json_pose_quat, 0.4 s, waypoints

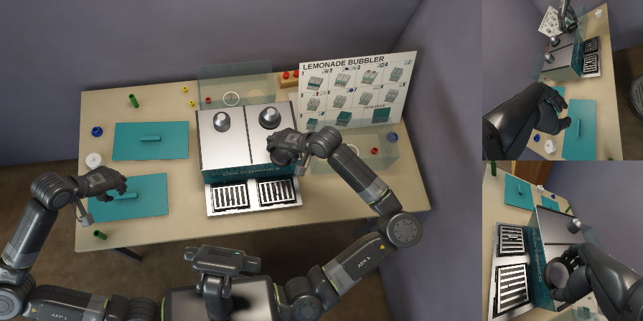R 539 -244 215, -1 0 -100, 64 77 -1, 70, tips 15 7 125, 22 91 126, 3 92 125, -13 86 122, -27 87 109. L 441 272 301, -4 5 -100, -57 82 7, 17, tips 15 -31 125, 20 -63 125, 4 -63 125, -12 -63 122, -28 -65 109. Base. Camera 98 -47 1343, 36 -5 -93, -12 -99 1
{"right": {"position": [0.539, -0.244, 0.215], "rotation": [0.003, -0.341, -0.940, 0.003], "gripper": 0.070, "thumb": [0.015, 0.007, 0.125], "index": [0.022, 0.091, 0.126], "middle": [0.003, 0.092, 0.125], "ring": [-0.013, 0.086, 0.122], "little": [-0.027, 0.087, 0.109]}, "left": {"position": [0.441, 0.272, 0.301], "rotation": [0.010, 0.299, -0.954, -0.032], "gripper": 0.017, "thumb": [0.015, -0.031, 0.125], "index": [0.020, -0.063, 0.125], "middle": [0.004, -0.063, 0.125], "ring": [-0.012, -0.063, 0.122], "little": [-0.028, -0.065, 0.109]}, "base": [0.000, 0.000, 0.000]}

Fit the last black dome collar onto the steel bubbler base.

{"right": {"position": [0.635, -0.130, 0.248], "rotation": [0.003, -0.488, -0.873, 0.002], "gripper": 0.055, "thumb": [0.017, 0.060, 0.109], "index": [0.020, 0.058, 0.122], "middle": [0.004, 0.071, 0.122], "ring": [-0.012, 0.079, 0.121]}, "left": {"ring": [-0.012, -0.064, 0.122]}}
